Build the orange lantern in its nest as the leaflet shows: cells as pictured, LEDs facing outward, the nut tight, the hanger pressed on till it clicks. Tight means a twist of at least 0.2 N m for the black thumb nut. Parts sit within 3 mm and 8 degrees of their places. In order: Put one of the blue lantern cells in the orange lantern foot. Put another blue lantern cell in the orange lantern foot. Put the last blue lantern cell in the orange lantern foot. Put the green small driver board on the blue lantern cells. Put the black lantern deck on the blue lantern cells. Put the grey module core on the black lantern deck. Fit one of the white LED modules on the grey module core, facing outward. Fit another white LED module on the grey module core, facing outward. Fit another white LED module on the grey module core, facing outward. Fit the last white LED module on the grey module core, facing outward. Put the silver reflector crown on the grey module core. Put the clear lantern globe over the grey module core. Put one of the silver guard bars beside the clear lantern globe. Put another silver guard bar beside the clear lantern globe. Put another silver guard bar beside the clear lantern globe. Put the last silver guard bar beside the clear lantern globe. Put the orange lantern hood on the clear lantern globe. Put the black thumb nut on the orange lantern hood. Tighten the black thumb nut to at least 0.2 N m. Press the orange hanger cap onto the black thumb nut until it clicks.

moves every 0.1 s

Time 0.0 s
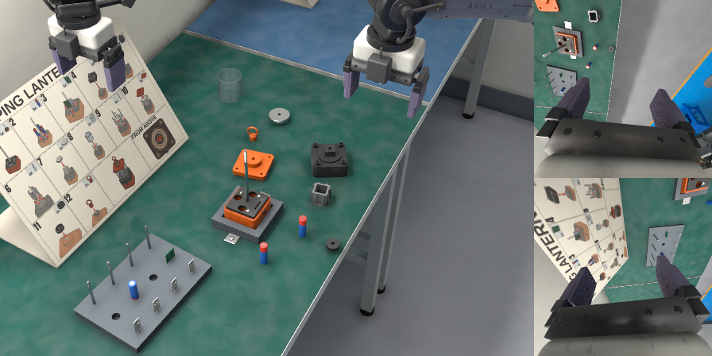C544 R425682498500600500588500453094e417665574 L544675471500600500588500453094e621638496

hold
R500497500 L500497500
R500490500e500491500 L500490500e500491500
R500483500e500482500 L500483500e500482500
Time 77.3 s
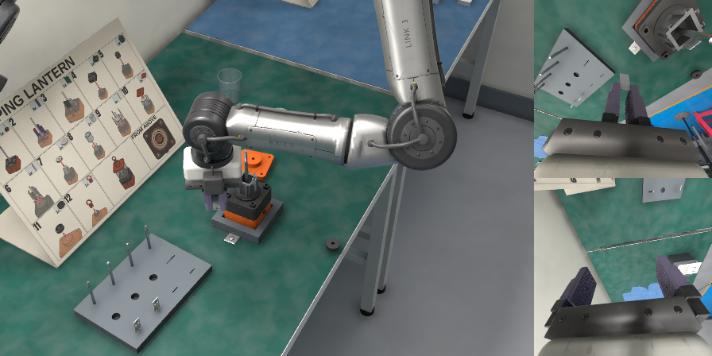C544 R389674432500600500588500453094e381657508 L478727469500600499600500498013e557677455

L523488537501538500500e512491492
L519490530500532500500
L515494524500526499500
L509500515500516499500
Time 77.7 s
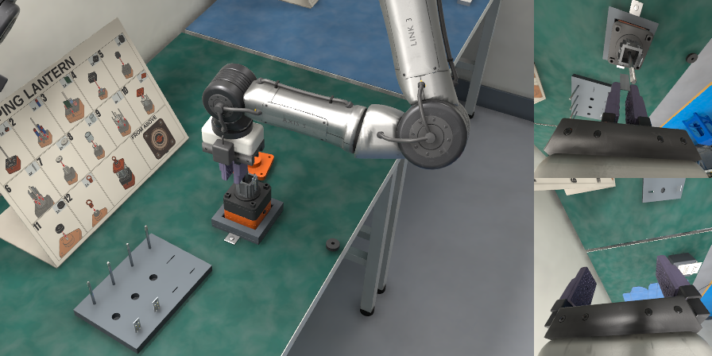C544 R389674432500600500588500453094e381657508 L484723480500600500591500459013e561674452

L504505508500508500500
L501505503501503500500
hold
L500501499500500500500
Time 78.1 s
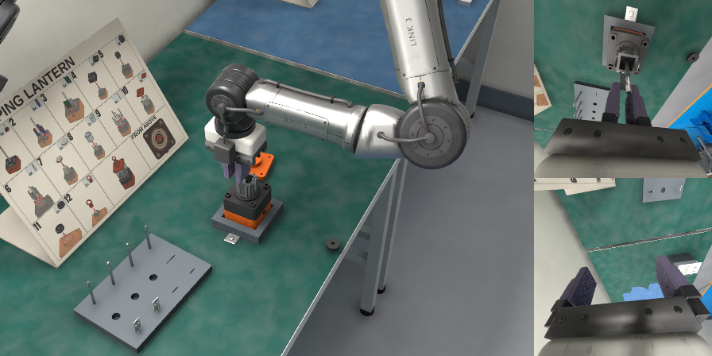C544 R389674432500600500588500453094e381657508 L485725482500600500588500453013e561674452

hold
hold
L501501501500499500500
L501502501
L501503500500499500500
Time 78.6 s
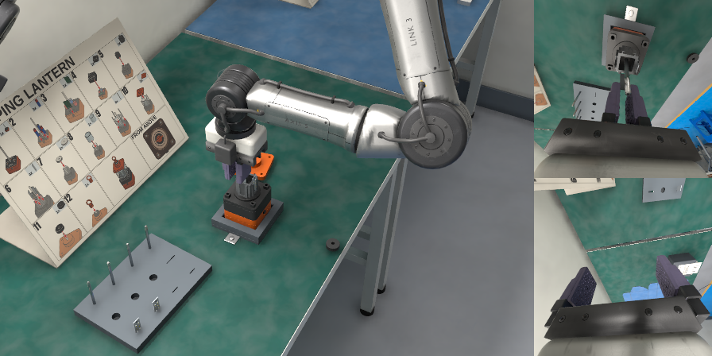C544 R389674432500600500588500453094e381657508 L486725482500600500588500453013e562674453

L500504500
L500504500
L500503501
L500502500
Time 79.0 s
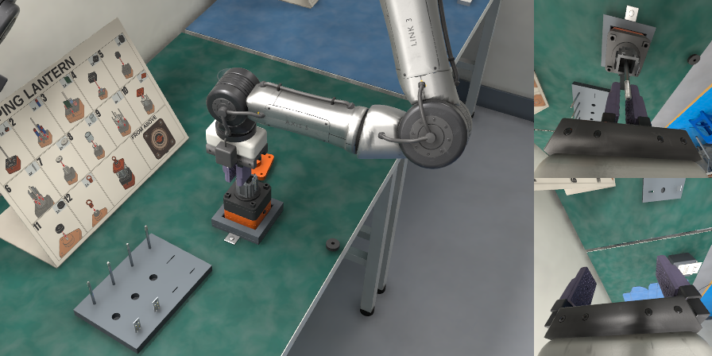C544 R389674432500600500588500453094e381657508 L486727482500600500589500454013e562675453

hold
hold
hold
L500507500
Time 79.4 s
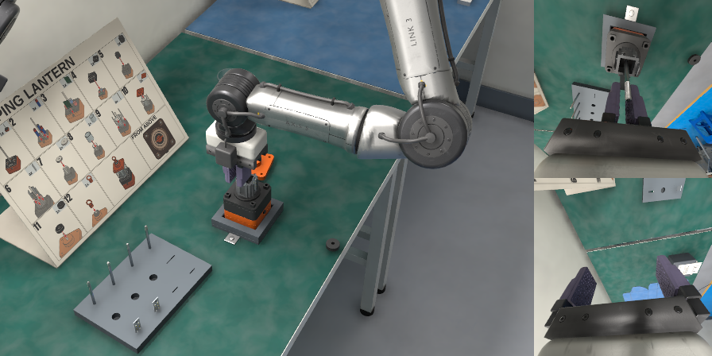C544 R389674432500600500588500453094e381657508 L486727482500600500589500454013e562675453

L500514500
L500516500
L500513500
L500508500
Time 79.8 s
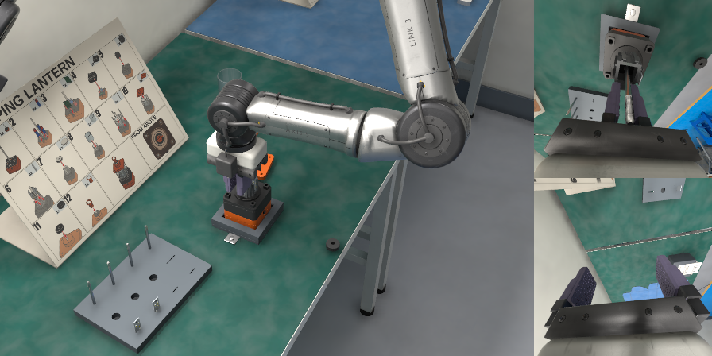C544 R389674432500600500588500453094e381657508 L486733482500600500589500454013e562676455

L500503500
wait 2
L500501500500500500510
L500501500500500500507
hold
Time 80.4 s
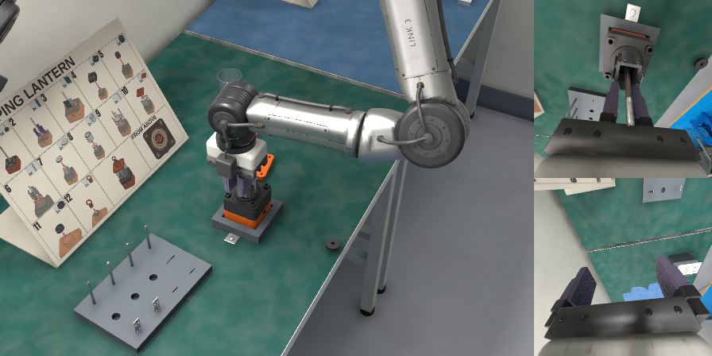C544 R389674432500600500588500453094e381657508 L485733482500600500589500453021e562676455

hold
hold
hold
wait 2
L500493500
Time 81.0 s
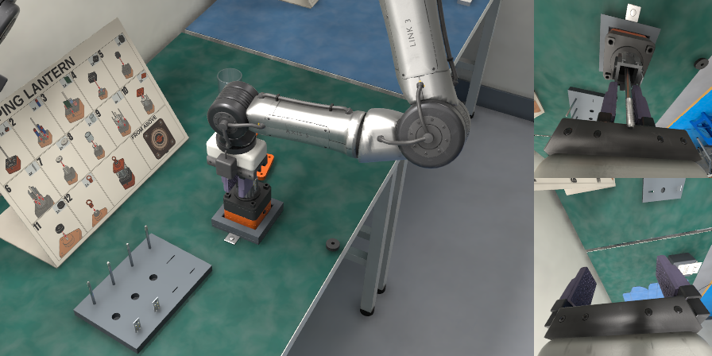C544 R389674432500600500588500453094e381657508 L486733482500600500589500454020e562676455

L500485499500499500500
L496482493500494500500e498496493
L491486485500489500500
L484496476500481500500
